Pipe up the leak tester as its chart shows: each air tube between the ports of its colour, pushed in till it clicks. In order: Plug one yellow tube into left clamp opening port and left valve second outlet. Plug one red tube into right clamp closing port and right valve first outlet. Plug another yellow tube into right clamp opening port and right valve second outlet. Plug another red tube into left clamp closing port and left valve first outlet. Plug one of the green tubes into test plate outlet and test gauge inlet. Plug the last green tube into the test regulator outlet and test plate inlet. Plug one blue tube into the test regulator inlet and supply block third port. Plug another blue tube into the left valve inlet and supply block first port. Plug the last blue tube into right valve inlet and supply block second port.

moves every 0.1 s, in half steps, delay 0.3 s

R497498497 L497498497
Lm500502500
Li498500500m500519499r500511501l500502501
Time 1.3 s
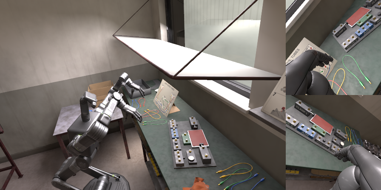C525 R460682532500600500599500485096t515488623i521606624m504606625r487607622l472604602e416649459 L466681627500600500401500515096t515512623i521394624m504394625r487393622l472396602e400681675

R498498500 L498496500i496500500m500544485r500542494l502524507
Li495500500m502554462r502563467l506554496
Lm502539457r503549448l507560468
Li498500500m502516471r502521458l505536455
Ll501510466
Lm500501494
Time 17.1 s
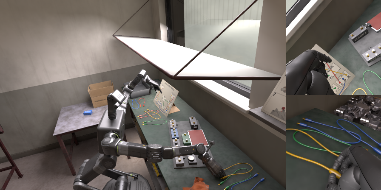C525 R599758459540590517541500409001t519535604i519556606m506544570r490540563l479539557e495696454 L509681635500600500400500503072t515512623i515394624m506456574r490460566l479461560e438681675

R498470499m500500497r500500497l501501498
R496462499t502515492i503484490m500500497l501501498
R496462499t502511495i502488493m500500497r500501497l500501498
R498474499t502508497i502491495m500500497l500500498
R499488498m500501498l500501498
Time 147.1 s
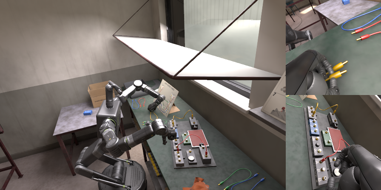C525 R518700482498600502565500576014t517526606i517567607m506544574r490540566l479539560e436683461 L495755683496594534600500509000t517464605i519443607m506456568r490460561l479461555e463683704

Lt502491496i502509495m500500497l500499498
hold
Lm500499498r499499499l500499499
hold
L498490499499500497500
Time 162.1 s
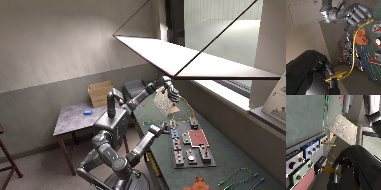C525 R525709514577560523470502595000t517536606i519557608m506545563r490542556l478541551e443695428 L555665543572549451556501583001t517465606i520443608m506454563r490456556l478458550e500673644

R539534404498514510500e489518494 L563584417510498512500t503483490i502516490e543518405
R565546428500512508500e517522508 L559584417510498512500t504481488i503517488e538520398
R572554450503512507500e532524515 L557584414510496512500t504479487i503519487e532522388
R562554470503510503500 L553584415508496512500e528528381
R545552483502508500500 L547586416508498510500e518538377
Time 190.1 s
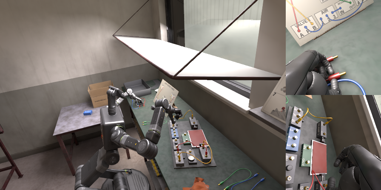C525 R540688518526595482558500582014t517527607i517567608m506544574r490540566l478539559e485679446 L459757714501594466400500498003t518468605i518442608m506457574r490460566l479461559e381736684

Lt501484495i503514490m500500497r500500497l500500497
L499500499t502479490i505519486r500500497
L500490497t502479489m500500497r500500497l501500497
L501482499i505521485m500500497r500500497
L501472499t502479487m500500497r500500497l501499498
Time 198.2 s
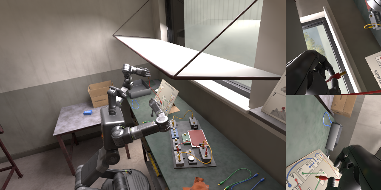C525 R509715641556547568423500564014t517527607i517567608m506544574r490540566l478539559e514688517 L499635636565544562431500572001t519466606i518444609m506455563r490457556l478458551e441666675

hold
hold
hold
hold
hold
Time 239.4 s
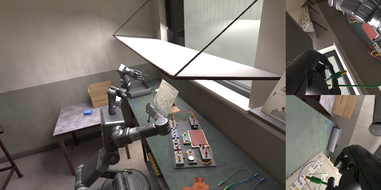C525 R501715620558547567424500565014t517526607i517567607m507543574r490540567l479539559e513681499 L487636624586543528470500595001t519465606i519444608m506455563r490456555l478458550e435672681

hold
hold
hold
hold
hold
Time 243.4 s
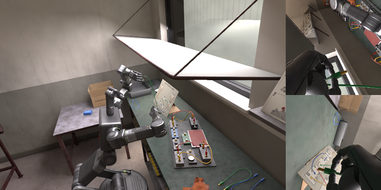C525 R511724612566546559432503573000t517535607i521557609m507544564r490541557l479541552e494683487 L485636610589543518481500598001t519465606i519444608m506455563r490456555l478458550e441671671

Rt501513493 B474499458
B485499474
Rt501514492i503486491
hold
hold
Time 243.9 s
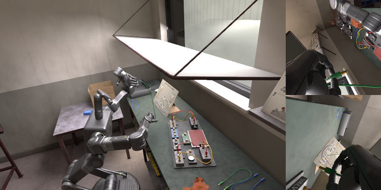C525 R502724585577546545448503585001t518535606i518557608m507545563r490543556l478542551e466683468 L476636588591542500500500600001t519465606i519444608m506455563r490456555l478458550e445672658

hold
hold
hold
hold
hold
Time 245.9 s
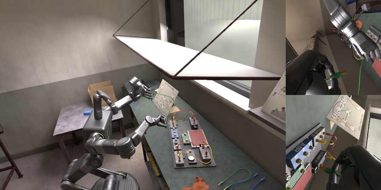C525 R527710538584555496503504600001t518535606i519557608m507545563r490543556l478542551e452673447 L507664569583554489507509599001t519465606i520444608m506455563r490457556l478458551e459693650

R561492392506546510500 L589582436501498510500t504480488i502518488
R561492392507542508500 L590584439505498507500t504479487i503519487
R560490391507540508500t502521487i504480485e500500500 L589584440508498507500
R561488390508536507500i505480485e500500500 L589584440510498506500t503480487
R559488393506532506500 L590584443510498506500
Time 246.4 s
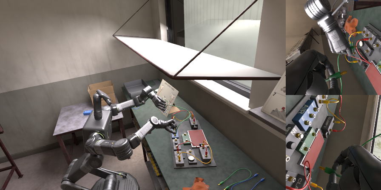C525 R542708510571562466542502591001t518535606i519557608m507545563r490543556l478542551e450674444 L530686553577563489505511599001t518465606i519444608m506455563r490457556l478459551e467702635

R552492401505520503500 L588586447511500504500
R544502415502510501500 L583590451510500503500
R536512429500504500500 L570588457507500499500
R526520446 L556584467
R515524469 L537574480501500498500
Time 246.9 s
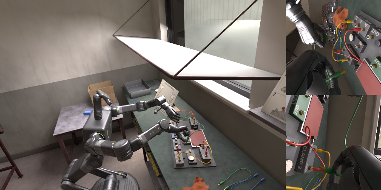C525 R556707484557568454563500578000t518535606i518557608m507545563r490543556l478542551e450676443 L553708539573568496504502600000t519465606i519444608m506455563r490457556l478459551e472705614

R507520488t502519488i504481486 L523564488
R501512498t502515491i504484489m500501499r500501499 L510546494
R497502501t501510494i503488493m500501498l500501499 L504534500t502484491i503516490m500500499r500499499l500499499e499512495
Rt500509495i502490494m500500499e501496503 L499514502t501488494i502512493m500500498
Lt501492496i502509495m500500499
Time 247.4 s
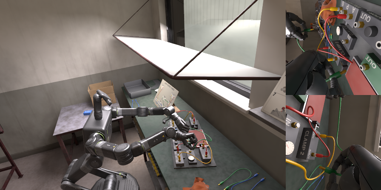C525 R562712473556568453564500577000t518535606i518557608m507545563r490543556l478542551e450679442 L564727532573569497504500600000t519465606i519444608m506455563r490457556l478459551e473710604

Rt501510495m500500501l500499501 Li501509495
Lt501491495
Rt501511494i502489493
hold
Ri502488492
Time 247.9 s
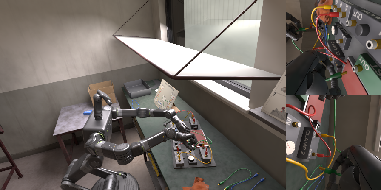C525 R562713473556568453564500577001t517535606i518556608m507545562r490544555l478542550e450679442 L565732532573568497504500600001t519466606i520444608m506454562r490456555l478458550e473712604

R499496506t501512494i503488492 L497498505
Ri501487491
Rt502513493 L497498505
Ri503488492
hold
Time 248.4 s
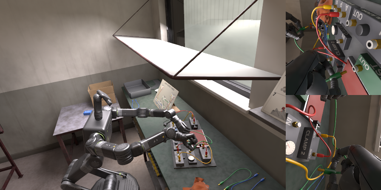C525 R562713474556568453564500577002t517535606i520556608m507546562r490544555l478542551e451679442 L565732532573568497504500600001t519466606i519444608m506454562r490456555l478458550e473712604

hold
hold
hold
hold
hold
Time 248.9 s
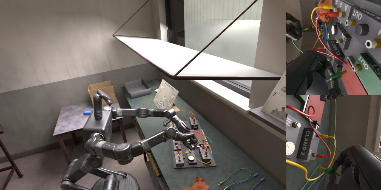C525 R562713474556568453564500577002t517535606i518556608m507546562r490544555l478542551e451679442 L565732532573568497504500600001t519466606i519444608m506454562r490456555l478458550e473712604

hold
hold
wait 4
L497506501500500496500
L497514498499500490500
L494518499500500488500
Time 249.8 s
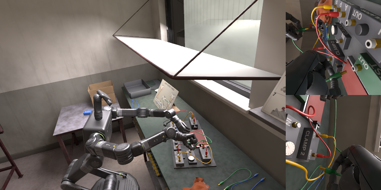C525 R562713474556568453564500577002t517535606i518556608m507546562r490544555l478542551e451679442 L565732532573568497504500600001t519466606i519444608m506454562r490456555l478458550e473712604

L494512499498500487500
L494508499
hold
hold
hold
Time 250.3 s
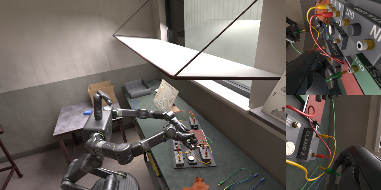C525 R562713474556568453564500577002t517535606i518556608m507546562r490544555l478542551e451679442 L564735532578562497504500600001t519466606i519444608m506454562r490456555l478458550e472717607

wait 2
L499500502
L499504502
L499508502
L497510501
L494504503
L488500505
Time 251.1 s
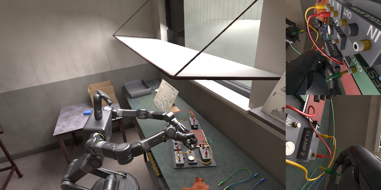C525 R562713474556568453564500577002t517535606i519556608m507546562r490544555l478542551e451679442 L565736531578562497504500600001t519466606i519444608m506454562r490456555l478458550e472717607

L487500506t501488494i502511494m500500501l500501501
L487502506t501489494i502510494
L487502506t501487493i502512493
L487504506t502485492i503514491
L490504506t502484490i502517488
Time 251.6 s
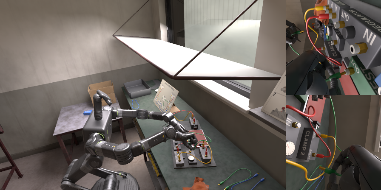C525 R562713474556568453564500577002t517535606i519556608m507546562r490544555l478542551e451679442 L563737532579562497504501600001t518465606i519444608m506455562r490456555l478458551e471718608

Lt503482489i501520485
Lt504480488i504521484
hold
L498500503
hold
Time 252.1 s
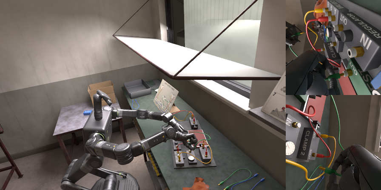C525 R562713474556568453564500577002t517535606i519556608m507546562r490544555l478542551e451679442 L561737532578562497504501600001t517464605i518443609m506454563r490456555l478458551e471719610

hold
L497500505
L497502505
L498510508
L498518508
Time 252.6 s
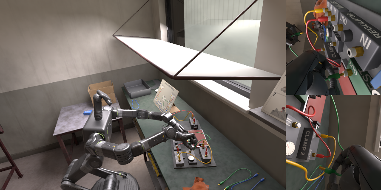C525 R562713474556568453564500577002t517535606i519556608m507546562r490544555l478542551e451679442 L561737532578562497504501600001t517464606i518443609m506454563r490456555l478458551e471719610

L498528508
L497532510
L499540511
L500544512
L501534510t504480488i505523484
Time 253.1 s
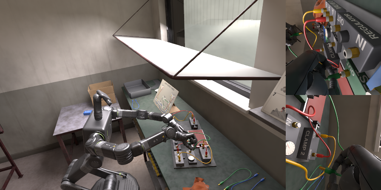C525 R561713474556568453564500577002t517535606i519556608m507546562r490544555l478542551e451679442 L561740532579561496504501600001t516464605i518442609m506454563r490456555l478458551e471721611

L502534508
hold
hold
hold
hold
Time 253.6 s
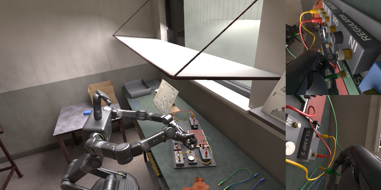C525 R561713474556568453564500577002t517535606i519556608m507546562r490544555l478542551e451679443 L561742532579561496504502600000t514464605i518442609m506454563r490456555l478458551e470723610

L499514506
L498502503
L499496502
L499492502
L498494503
L498498503r499500501
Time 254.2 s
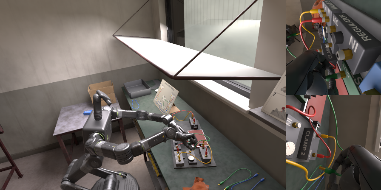C525 R562713474556568453564500577002t517535606i519556608m507546562r490544555l478542551e451679442 L561742532578562497504501600000t515464605i518442609m506454563r490456555l478458551e470722610

L498500503t504486492i503516489m500501503r500502502l501500501
Lt503498498i501502495m500501506r500501503l501501503
Lt502507501i499492498m500501509r500504507l501503506
Lt501509501i498490499m500500506r500502509l501502507
Lt500510502i498491500m500500505r500501508
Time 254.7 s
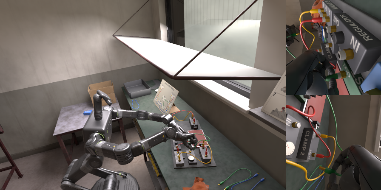C525 R562713474556568453564500577002t517535606i519556608m507546562r490544555l478542551e451679442 L561741532578562497504501600000t516464605i519442609m506455564r490458557l478459552e470722610

Lt500504500i499496500r500499506
Lt500501500i500500501l500500501
Li500501500m500500503
Li500501500
Lm499500503
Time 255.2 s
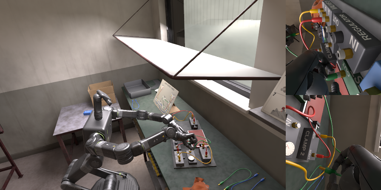C525 R562713474556568453564500577002t517535606i519556608m507546562r490544555l478542551e451679442 L561742532578562497504500600015t517474606i517432607m507456573r490460566l479461559e470722610

Lm499500502
hold
Rt503513493
L493496501r499500500
L481488501
R501490507 L466476504
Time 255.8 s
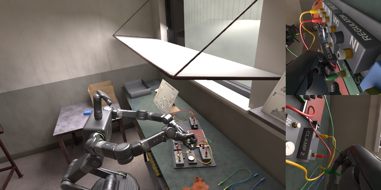C525 R562713474556568453564500577002t517535606i519556608m507546562r490544555l478542551e451679442 L561741532579562497504500600014t517473606i517433608m506457574r490460567l479461560e470722610

R504476514 L450462506m500500499r500500499
R508462530499502502500 L432450510
R512454548494506506500 L415438512e495484550
R513454574491510508500 L406428520501500503500
R506460602490512510500 L405424538506498506500
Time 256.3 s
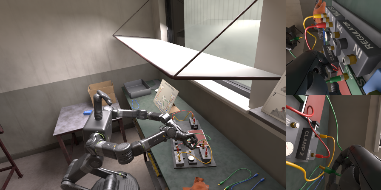C525 R563711475556568453564500577001t518535606i519556608m507546562r490544555l478542551e452678445 L554737533578562497504500600014t517473606i517433608m506457575r489460567l479461560e470722617

R498496609491512508500t502515492i503486491e538476595 L415428564509498508500
R491542596494510506500t502516491i503485490 L433436593512496511500
R490580559498506499500 L448442615513496514500
R491596520505500491500 L457446623511498518500
R493592492509496489500 L460450622509500517500
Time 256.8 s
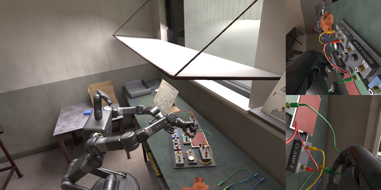C525 R564703493548569445569509572001t518535606i519556608m507546562r490544555l478542551e459672461 L534722540577564499503497600014t517473606i517433608m506457574r490460567l479461560e468716629

R495582485510494490500t501512494i502488493e497540464 L461448621508500518500
R495562493508494493500t501510495i501490494 L462448623505502519500
R495544497505496496500i502490494 L462448628503504520500
R497526498504498498500 L461450630499508518500
L461448630496510516500
